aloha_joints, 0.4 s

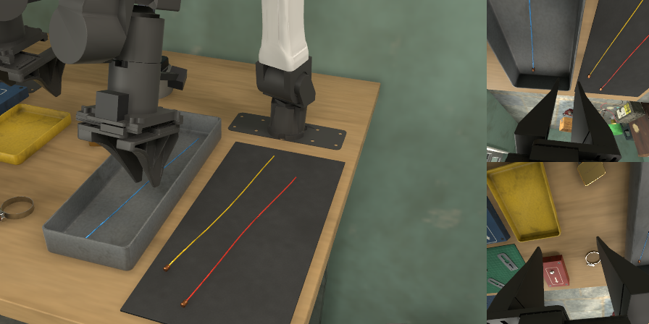R joints 46 26 71 86 91 47, 278 -32 931, -1 -5 -100, 0 100 -5, 75. L joints 19 7 104 51 96 12, 381 201 889, 32 0 -95, 9 100 3, 23. Camera 886 493 1285, -79 -26 -55, -32 95 2
[0.323, 0.122, 1.818, 0.893, 1.671, 0.208, 0.31, 0.808, 0.449, 1.236, 1.498, 1.596, 0.812, 1.00]

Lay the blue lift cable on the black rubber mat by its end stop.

[0.463, 0.233, 1.760, 0.781, 1.733, 0.310, 0.31, 0.808, 0.449, 1.236, 1.498, 1.596, 0.812, 1.00]
